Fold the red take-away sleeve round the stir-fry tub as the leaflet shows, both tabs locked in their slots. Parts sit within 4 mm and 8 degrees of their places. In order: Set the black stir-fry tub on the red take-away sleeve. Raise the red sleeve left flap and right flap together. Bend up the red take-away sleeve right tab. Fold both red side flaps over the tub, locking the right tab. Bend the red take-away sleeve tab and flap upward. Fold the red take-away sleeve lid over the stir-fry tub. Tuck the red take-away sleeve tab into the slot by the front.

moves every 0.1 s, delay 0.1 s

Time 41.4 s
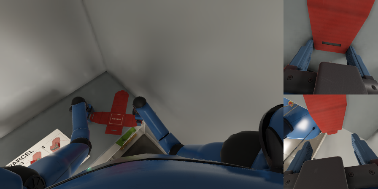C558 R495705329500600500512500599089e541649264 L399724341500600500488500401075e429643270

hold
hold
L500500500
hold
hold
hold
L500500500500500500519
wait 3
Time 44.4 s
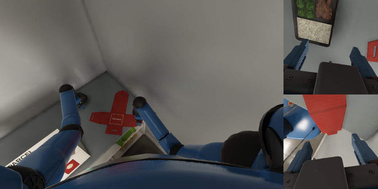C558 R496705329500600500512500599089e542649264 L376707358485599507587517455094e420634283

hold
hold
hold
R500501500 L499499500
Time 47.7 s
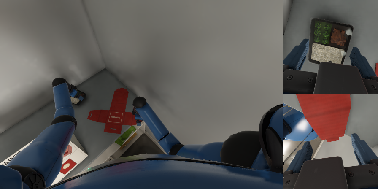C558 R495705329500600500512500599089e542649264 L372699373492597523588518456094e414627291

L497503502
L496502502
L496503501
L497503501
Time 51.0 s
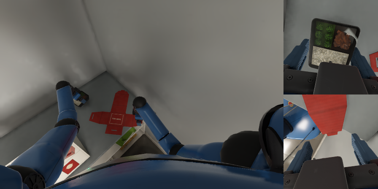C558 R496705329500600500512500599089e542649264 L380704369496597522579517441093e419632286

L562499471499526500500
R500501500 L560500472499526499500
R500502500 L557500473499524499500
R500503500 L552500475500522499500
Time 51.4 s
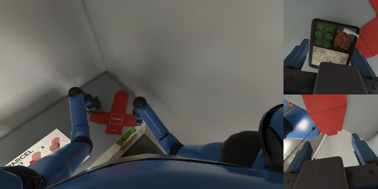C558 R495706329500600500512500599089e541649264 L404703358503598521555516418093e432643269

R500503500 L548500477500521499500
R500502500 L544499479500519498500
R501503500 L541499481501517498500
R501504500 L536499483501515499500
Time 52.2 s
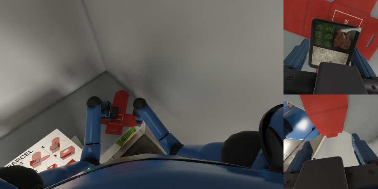C558 R496709330500600500512500599089e542649264 L443703339516597517501517401093e442649250

R501505500 L514499493501506500500
R501505500 L509499496500504500500
R500506500 L505501497
R500506501 L503507499
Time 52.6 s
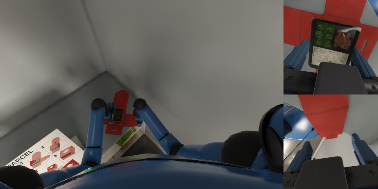C558 R496712330500600500511500599089e542649264 L449704336518597516492518402093e443649247

R500505500 L501515499
R500503500 L500512499
hold
L500499500501500500500
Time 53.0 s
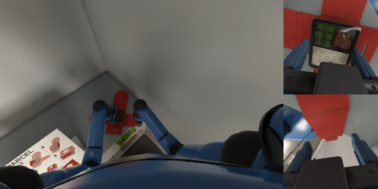C558 R496714330500600500511500599089e541649264 L450708336518597516491517402093e443650247

hold
hold
L500503500
L500508500500501500500
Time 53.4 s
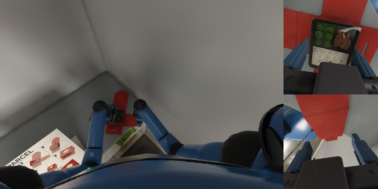C558 R496714330500600500511500599089e541649265 L450709336518597516491518402093e443650246

L500507499
L500504500
L501503499
L501501499
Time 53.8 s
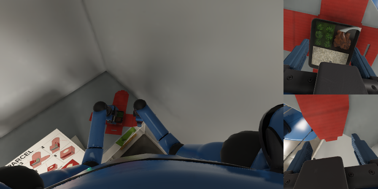C558 R496714330500600500511500599089e541649264 L450712336518597516491518402093e443650246

L500500499
L500501500500500500510
hold
L500500500
L499497499
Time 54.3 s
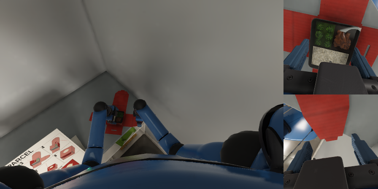C558 R496714330500600500511500599089e541649265 L450713336518597516491518402093e443650247

L498493498
L498490497
L498488496
L498487495
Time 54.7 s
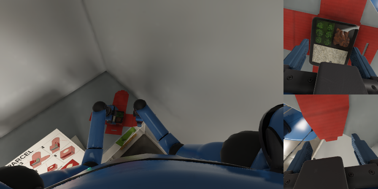C558 R496714330500600500511500599089e541649264 L450711335518597516491518402094e443650246

L497488496
L498493497
hold
hold
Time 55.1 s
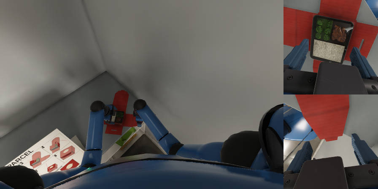C558 R496714330500600500511500599089e541649265 L449705333518597516491518402094e443650244

hold
R501501500 L499496500
R501503500 L494493501499500501500
R500506499 L475495504496500504500
R500508499500500500497 L455500508493500508500
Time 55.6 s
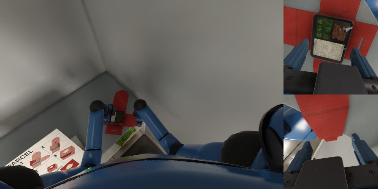C558 R496715330500600500511500599089e541649265 L447704334518597516490517402094e443650245

R500509500 L438502511491500511500
R500509501 L428503512491499511500
R500508500 L432509510493499508500
R500506500 L442517508
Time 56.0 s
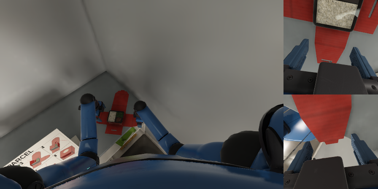C558 R496718330500600500511500599088e541649265 L426704337506600505489506401094e438648258

R500505499 L455529505499500502500
R500504499 L467537502500500502495
R500503500 L483531501
R500502500500500500495 L495519501501501501492
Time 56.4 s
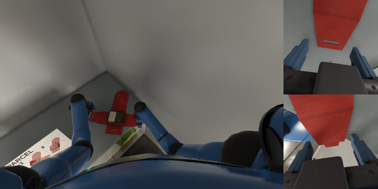C558 R496721330500600500511500599086e541649265 L403714340501600500490500401094e431644267

R500503500 L500511501
R500504500 L501506500500500500500
R500503500 L501503499
L500503500500500500485
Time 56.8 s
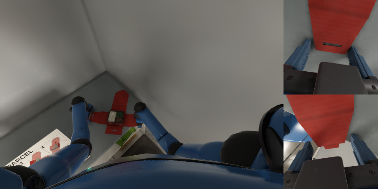C558 R496723330500600500511500599086e541649265 L400723341500600500489500401086e430643269

hold
R500503500
hold
L500503501500500500493
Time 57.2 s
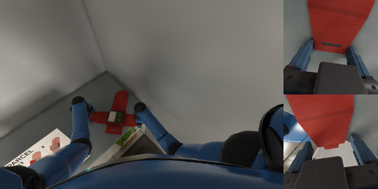C558 R496723331500600501511499599082e540648266 L400723341500600500489500401076e429643270

L500503501500500500504
R500503498499500500485
hold
R500502498
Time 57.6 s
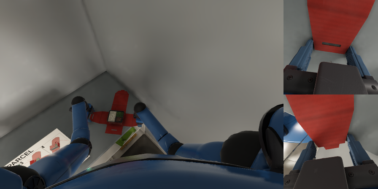C558 R496723331500600502511498599071e540649266 L400723341500600500489500401076e429643270

hold
R501502499498500500494
hold
hold
R500499499 L500499500
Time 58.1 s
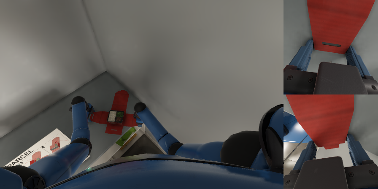C558 R496723331500600501511499599071e541649266 L400723341500600500489500401076e430643270

R500494499 L501493500500499500500
R499487499 L502486500
R498483499 L503481500
R496480499 L505478499
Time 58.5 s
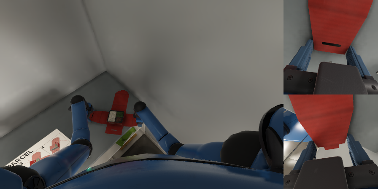C558 R496719330501600500511500599071e541649265 L400718340499600500489500401076e431644268

R494479500 L508476498
R492479501 L510477498
R491481502 L510480499500500499500
R491484502 L510484499
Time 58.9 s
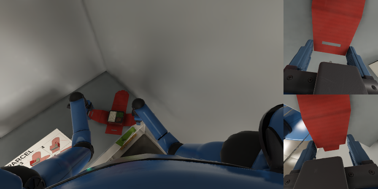C558 R493710330501600500511500599070e540648265 L403708340499600500490500401076e432645266

R492489501 L508489499
R495494500 L505494499
hold
hold
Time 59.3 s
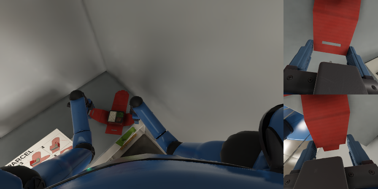C558 R491706330500600500511500599070e539648267 L406704340500600501490500401075e433645264

hold
R500500500500500501518 L501501500500500500516
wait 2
L500500500
hold
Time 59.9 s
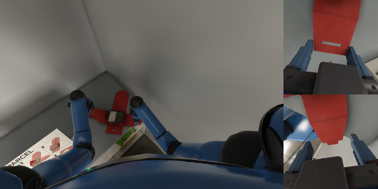C558 R491706330500600500511500599088e539648267 L406704340500600500489500401082e434645264

R500500500
R504499500499504501497 L495499500499495499495
R510497499498512503500 L488497501497487497500
R514497499496519505500 L484496502496481496472
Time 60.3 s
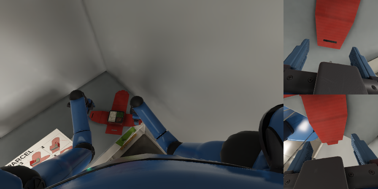C558 R492706331499600499513501599088e539648267 L405704340500600500493500400091e433645265

R514499499495523506500 L484497502495478496500
R512500499495525506476 L486500502495475496460
R511502499494526507500 L488502502495473496461
R508503500494528508478 L489505501494472495460
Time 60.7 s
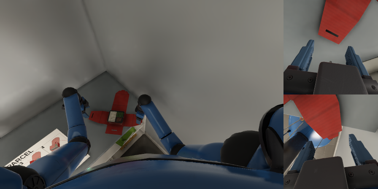C558 R497705330489599495545510589071e543649264 L399703341508600494526492404064e427642272

R506504499494529507500 L490507501494471495466
R504506499493529507492 L492509501494471495464
R502507500494530508500 L493511501493470494500
R500509500494531509500 L495514500493469494500
